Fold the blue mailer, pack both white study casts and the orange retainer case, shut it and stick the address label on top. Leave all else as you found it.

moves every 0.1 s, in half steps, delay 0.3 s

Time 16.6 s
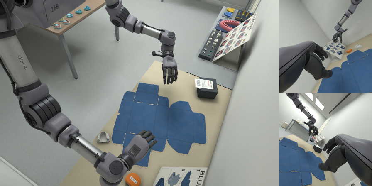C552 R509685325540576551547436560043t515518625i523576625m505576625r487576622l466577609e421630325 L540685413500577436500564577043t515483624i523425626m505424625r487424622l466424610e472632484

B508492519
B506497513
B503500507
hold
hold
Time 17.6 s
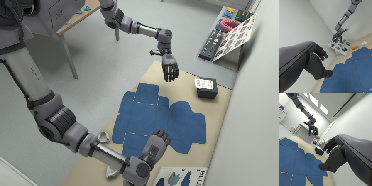C552 R522685326534576555540436565043t515518625i523576625m505576625r487576622l466577609e435630315 L542685417508577436491564576043t515483624i523425626m505424625r487424622l466424610e467632480

R500540500e500540500 L500540500e500540500
R500552500e504544501 L500552500e503546497
R500556500e506544500 L500554500e503546495
R500552500e504544501 L500550500e503544497
R500544500e500544500 L500546500e500544500
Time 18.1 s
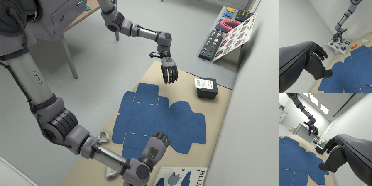C552 R522692326534576555540436565043t515518625i523576625m505576625r487576622l466577609e435634315 L542692418508577436491564576043t515483624i523425626m505424625r487424622l466424610e467637480

R500544500e500544500 L500544500e500544500
R500544500e500544500 L500544500e500544500
R500542500e498542501 L500542500e498542501
R500542500e498544501 L500542500e498544501
R500538500e496544499 L500536500e497542503
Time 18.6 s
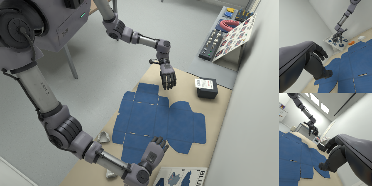C552 R522704326534576555540436565043t515518625i523576625m505576625r487576622l466577609e436645315 L542704417508576436491564576043t515483624i523425626m505424625r487424622l466424610e467648479

R500528500e489544499 L500528500e494540506
hold
hold
hold
hold
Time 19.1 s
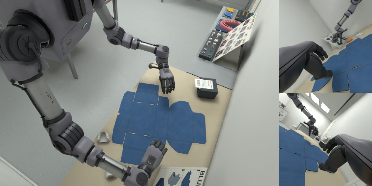C552 R522713326534576555540436565043t515518625i523576625m505576625r487576622l466577609e435657315 L542713417508577436491564576043t515483624i523425626m505424625r487424622l466424610e467659480

hold
R514528518500506500500 L497512470513500502500t500498500i500502500m500502500r500502500l500501500
R528554535500512500500 L495520439527498504500t500495500i500503500m500501500r500504500l501504500
R526564536500512500500 L494524422533496504500t501481496i499510498m500505499r500504500
R517556520500508500500 L494524424535496504500t500498500i500503500m500503500r500502500l500501500
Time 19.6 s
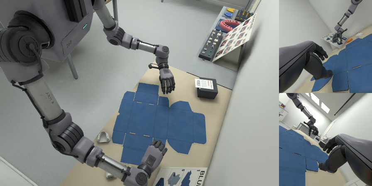C552 R522713326534576555540436565043t515518625i523576625m505576625r487576622l466577609e435658315 L542713417508577436491564576043t515483624i523425626m505424625r487424622l466424610e467660480

R507548510 L494528422535496504500t500499500i500502500m500505500r500503500l501503500
R503532503498502501500 L495534426533496504500t500497500i500502500m500502500r500503500l501503500
L497548446527496504500t502482496i499510498m500504499
R498508501 L495558466518498503500t500501501i500501500m500502500l500501500
Rt500496500 L498550488508500499500t500498500i500502500m500503500l500501500
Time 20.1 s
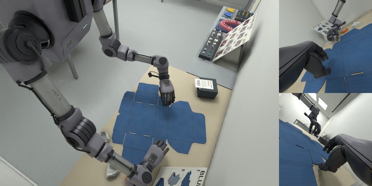C552 R527728333538576553545435561043t515518625i523576625m505576625r487576622l466577609e446655319 L540721399505592461486539591030t515475624i523430625m505429625r487429622l467428610e462665459

L499536498t499511503i500494502m500500501
Rt500494501 L501520502i500497501
Rt500493501 L496518501t498510502
Rt500493501 Lt497513503
Rt500492501 Lt496515503
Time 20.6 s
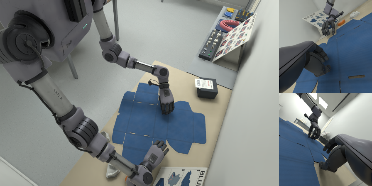C552 R527729333538577552545436562039t515521624i523576625m505576625r487576622l466577609e449654319 L540731393505596471485529594018t517466622i522433625m505432625r487431622l467430610e463665446

Rt499491501 Lt495517503
Lt494518503
Rt499490501 Lt494520503
Rt499489501 Lt493521503
R497504503 Lt493522503
R497504509t498488501 L492518502t492523503
R499502517t498488501 Lt492524503
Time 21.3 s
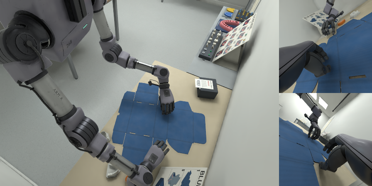C552 R527729332538577552545436562040t516521624i523576625m505576625r487576622l466577609e449654319 L540731393504596471485529594021t518467622i522432626m505432625r487431622l467430610e464665446

R499502523t498488501 Lt492525503
R500504525 Lt492525502
R497506522t499490500 Lt491526502
R495506518
R495504516t500492500 L494522508t491527501
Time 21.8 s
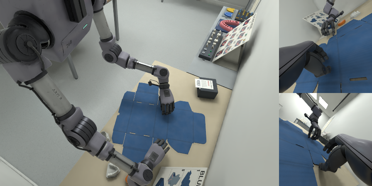C552 R528728335538577551545436562043t514517625i523576625m505576625r487576622l466577609e447655321 L540730392504596471485529594024t517471624i522432626m505432625r487431622l467430610e463665446

R496500514t502493500 Lt491527501
R496484514 Lt490527500
R496466514t504497501
R499452517t504502501 Lt490528500
R503450522t504506500
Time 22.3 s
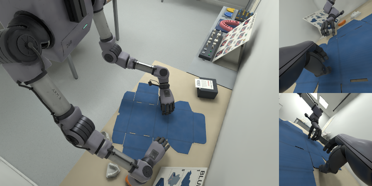C552 R528727337538577551545436563049t512512624i523576625m505576625r487576622l466577609e444657323 L540730392504596471484529594025t516472624i522432626m505432625r487431622l467430610e463665445

R503458530t503509500 Lt490528500
R503464537t503512500 Lt490528500
R503478530t503514500
Rt504515499
Rt500504499
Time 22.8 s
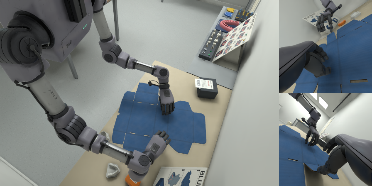C552 R529716341538577551545437563054t514507625i523576625m505576625r487576622l466577609e435661327 L540730392504596471484529594026t515473624i522432626m505432625r487431622l467430610e463665445

Rt498499500
Lt492527500
hold
R497502503
hold
hold
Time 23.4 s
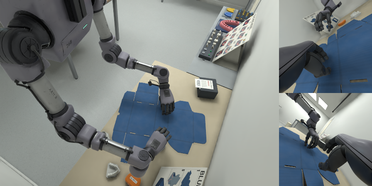C552 R529714344538577552545436562043t515518624i523576625m505576625r487576622l466577609e433662329 L540730392504596471484529594027t515474624i522432626m505432625r487431622l467430610e463665445

Lt493527500
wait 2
R495492478 Lt493526500
R492482454500498500500
R489480439
R489488447
R493496465
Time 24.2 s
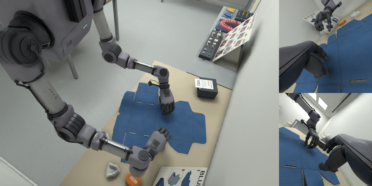C552 R529714343538577552545436562043t515518624i523576625m505576625r487576622l466577609e433662328 L540730392504596471484529594026t515473623i522432626m505432625r487431622l467430610e463665445

R495498485
hold
hold
R499502503
Lt494525502
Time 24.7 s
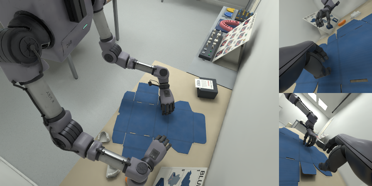C552 R527710331537577552545436562043t515518624i523576625m505576625r487576622l466577609e433660320 L540730392504596471484529594027t515474623i522432626m505432625r487431622l467430610e463665445

R499506503
R499534504
R500562506
R501570508
R500562506500502500500
R498552507
R497538505
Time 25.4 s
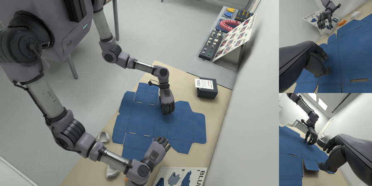C552 R527717331537576552544436562043t515518624i523576625m505576625r487576622l466577609e436659320 L540730392505596471484529594026t515473624i522432626m505432625r487431622l467430610e463665445

R499520503 Lt493526500
hold
hold
hold
hold
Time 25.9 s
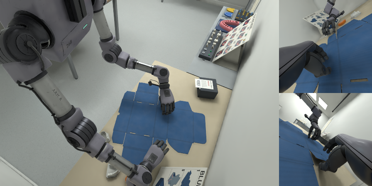C552 R527728333538576552545435562043t515518624i523576625m505576625r487576622l466577609e447655319 L541730392505596471484529594026t516473624i522432626m505432625r487431622l467430610e463665445

hold
R497502505
R499502509 Lt493525501
R500502513t500499500
R500500515
R500500515
R499502515
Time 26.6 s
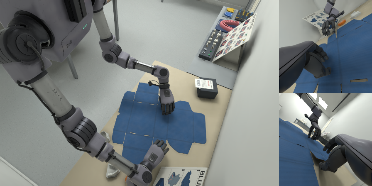C552 R527728333538577552545436562042t515519624i523576625m505576625r487576622l466577609e447655320 L540730392504596471484529594027t515474623i522432626m505432625r487431622l467430610e463665445

R500502515
R499502515
R499502515
R499502515
R500502515t501499500
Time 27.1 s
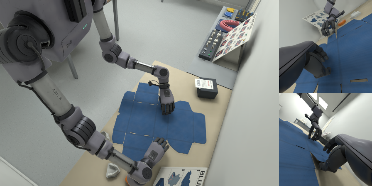C552 R528728336538577552545436562043t515518624i523576625m505576625r487576622l466577609e446656322 L540730392504596471484529594027t515474623i522432626m505432625r487431622l467430610e463665445

R500502515
R500500513500498500500 Lt493524502
R499500511
hold
R499502504 Lt493525501
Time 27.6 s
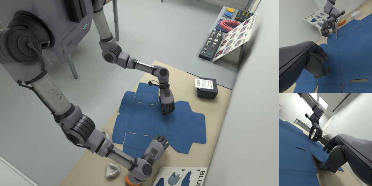C552 R528728339538577552545436562043t515518624i523576625m505576625r487576622l466577609e444657324 L540730392504596471484529594027t515474623i522432626m505432625r487431622l467430610e463665445

hold
Lt493525500
R500492513
R506472538
R509460562503502501500 Lt493525500
R511464574t500501500
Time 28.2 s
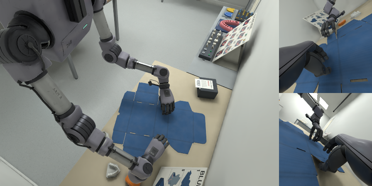C552 R528728340537577552544436562043t515517624i523576625m505576625r487576622l466577609e445658325 L540730392504596471484529594026t515473624i522432626m505432625r487431622l467430610e463665445

R512482576500502500500t500503500i500499500r500497500l500498500
R513508580498500501500t501509499i500497500m500498500r501494500l501495500
R511528568492500507500l501495500
R510534549483500512500t501510499i500497500r500499500l500499500
R505532528475500519500t501508499i500496499m500497499r500499500l500499500
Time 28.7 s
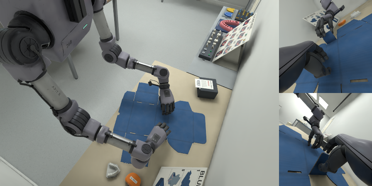C552 R531721356537577552546436562045t514515624i523575625m505576625r487575622l466576609e437663336 L540730392504596471484529594027t515474623i522432626m505432625r487431622l467430610e463665445

R501526516471500522500t500507499i500495499m500496499
R501522510471500520500t501507499i500495499m500496499r500497500l501497500
R500520506473500519500t500505499i500495500m500496500r500498500
R500520506480500515500t500504500i500495500m500496500
R501516508489500510500t500503500i500495499m500496500
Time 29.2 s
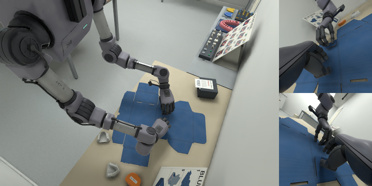C552 R533728364527588539552453571027t516529623i523570624m505572624r487571622l467572609e440662348 L540730392504596471484529594026t515473623i522432626m505432625r487431622l467430610e463665445

Rt500503500i500495499m500496500
Rt498485504i500505501m500501501
Rt497481505
Rt497478506m500503501
Rt496478505
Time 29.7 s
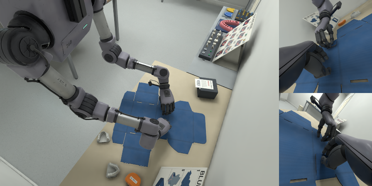C552 R533730363517595525556470577009t517539620i522562623m505566624r487569622l467570609e443661354 L540730392504596471484529594027t515474623i522432626m505432625r487431622l467430610e463665445

R490518503t496477504 L493512519497502499500t493525501i500499500m500498500r500499500l500499500
Rt495476504 L496492535491502497500
Rt494474504 L501476550480502496500t494527501i500497500m500497500r500497500l499497500
Rt494473503 L502476552472502497500t498519499r500498500
Rt494472503 L505480549469502495500t502503500i500496500m500496500r500497500l499496500
